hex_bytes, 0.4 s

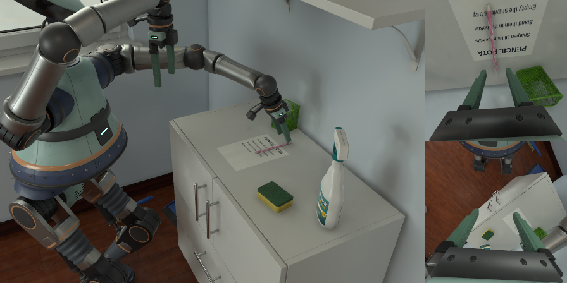R -140 504 1079, 0 100 0, 33 0 94, 80. L 242 799 1218, 35 92 17, -42 -1 91, 45. Camera 846, 0 56 83, 100 1 0

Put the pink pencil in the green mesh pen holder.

8008008008008008000008387F78B77F880E7FE9AE
